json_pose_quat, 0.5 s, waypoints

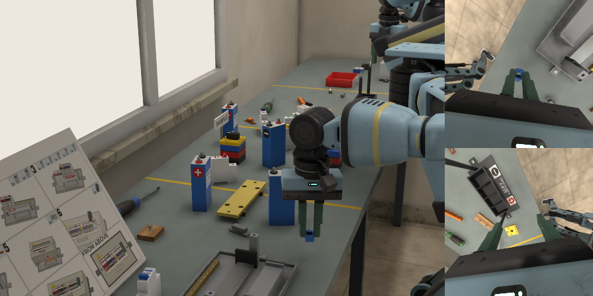R 392 -410 1062, 0 1 -100, -100 0 0, 73. L 137 547 921, 0 1 -100, 81 58 0, 16. Base. Camera -373 1483 1470, 57 -75 -34, -80 -60 -2
{"right": {"position": [0.392, -0.410, 1.062], "rotation": [0.003, -0.708, 0.706, 0.001], "gripper": 0.073}, "left": {"position": [0.137, 0.547, 0.921], "rotation": [0.002, -0.456, -0.890, -0.004], "gripper": 0.016}, "base": [0.000, 0.000, 0.000]}

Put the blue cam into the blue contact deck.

{"right": {"position": [0.393, -0.410, 1.062], "rotation": [-0.001, -0.707, 0.707, -0.002]}, "left": {"position": [0.204, 0.523, 1.010], "rotation": [0.004, -0.489, -0.872, -0.004], "gripper": 0.001}, "base": [0.001, 0.000, -0.001]}
